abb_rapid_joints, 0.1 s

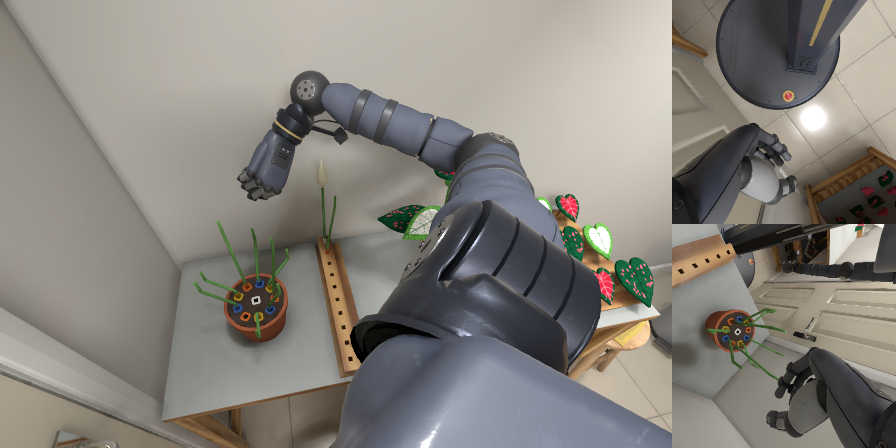R joints 18 69 -11 99 108 -76 -136, 505 -371 1194, 71 22 -66, -53 78 -31, 10, tips 15 13 125, 20 41 116, 5 35 96, -9 33 67, -20 34 63. L joints -7 9 -94 12 36 -13 16, -96 308 594, -61 52 -59, -40 44 80, 21, tips 15 -29 124, 21 -64 125, 4 -65 125, -12 -65 122, -28 -67 109. Torso joints 927. Base. Head -56 49. Camera 93 -66 1636, 37 -55 -75, -83 -56 0
T_ROB_R: MoveAbsJ [17.9,69.2,-11.2,98.6,108.1,-75.7,-135.8], vmax, fine, tool0;
T_ROB_R: g_MoveTo 9.7;
T_ROB_R: Set_thumb [14.7,13.4,124.8];
T_ROB_R: Set_index [20.4,41.3,115.8];
T_ROB_R: Set_middle [5.3,34.9,95.9];
T_ROB_R: Set_ring [-9.1,32.9,66.9];
T_ROB_R: Set_little [-19.6,33.8,62.7];
T_ROB_L: MoveAbsJ [-6.6,9.3,-94.4,12.1,35.6,-13.4,16.0], vmax, fine, tool0;
T_ROB_L: g_MoveTo 20.8;
T_ROB_L: Set_thumb [14.9,-28.6,124.4];
T_ROB_L: Set_index [20.9,-64.4,125.4];
T_ROB_L: Set_middle [4.1,-64.5,125.0];
T_ROB_L: Set_ring [-12.4,-65.1,121.7];
T_ROB_L: Set_little [-27.7,-67.3,109.3];
Set_torso [926.9];
Set_base [0.0,0.0,0.0];
Set_head [-56.0,48.6];

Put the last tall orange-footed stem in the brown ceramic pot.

T_ROB_R: MoveAbsJ [2.3,76.0,-0.2,97.1,114.5,-71.8,-141.7], vmax, fine, tool0;
T_ROB_R: g_MoveTo 9.4;
T_ROB_R: Set_thumb [15.0,14.1,124.3];
T_ROB_R: Set_middle [5.3,35.6,95.7];
T_ROB_R: Set_ring [-9.7,32.6,67.0];
T_ROB_R: Set_little [-18.6,34.0,62.7];
T_ROB_L: g_MoveTo 20.9;
T_ROB_L: Set_thumb [14.8,-28.7,124.9];
T_ROB_L: Set_index [20.9,-64.5,125.4];
T_ROB_L: Set_middle [4.1,-64.8,125.7];
T_ROB_L: Set_little [-27.6,-67.4,109.2];
